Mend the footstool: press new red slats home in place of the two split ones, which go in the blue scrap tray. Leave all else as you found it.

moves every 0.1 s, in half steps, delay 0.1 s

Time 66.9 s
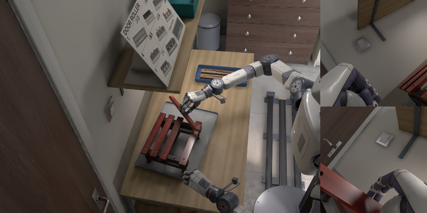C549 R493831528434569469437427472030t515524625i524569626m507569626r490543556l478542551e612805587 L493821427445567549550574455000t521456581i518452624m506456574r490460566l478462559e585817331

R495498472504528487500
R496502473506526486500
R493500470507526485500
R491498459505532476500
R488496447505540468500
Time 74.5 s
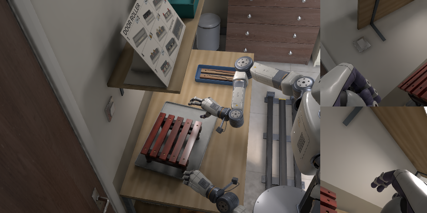C549 R509820523440567544446426540080t515499624i524594626m506594626r490540566l479539560e577798570 L493821427445567549550574455000t521456581i518452624m506456574r490460566l478462559e585817331

R507494527500504500500
R512490547500508500500
R516486565500512500500
R518484571500514500500e543480536
R517484570500514500500e542474535
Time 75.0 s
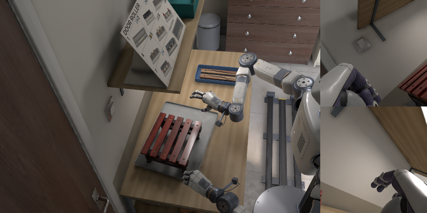C549 R513817536444567549450426545080t515499624i524594626m506594626r490540566l479539560e585795578 L493820427445567549550574455000t521456581i518452624m506456574r490460566l478462559e585817331

R513486554500510500500e534482523
R508490534500506500500
R504496516
hold
hold
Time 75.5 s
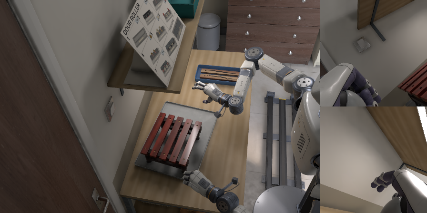C549 R515815545447567551452426547080t515499624i524594626m506594626r490540566l479539560e591793582 L493821427445567549550574455000t521456581i518452624m506456574r490460566l478462559e585817331

hold
hold
hold
hold
hold
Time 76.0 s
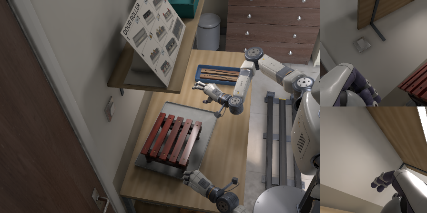C549 R515815544447567551452426547080t515499624i524594626m506594626r490540566l479539560e591793581 L493821427445567549550574455000t521456581i518452624m506456574r490460566l478462559e585817331

hold
hold
hold
hold
hold
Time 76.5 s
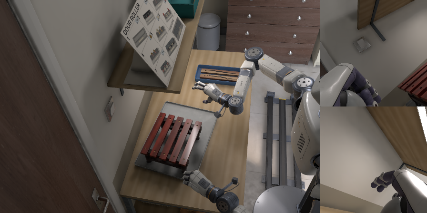C549 R515815544447567551452426547080t515499624i524594626m506594626r490540566l479539560e591793581 L493821427445567549550574455000t521456581i518452624m506456574r490460566l478462559e585817331

done
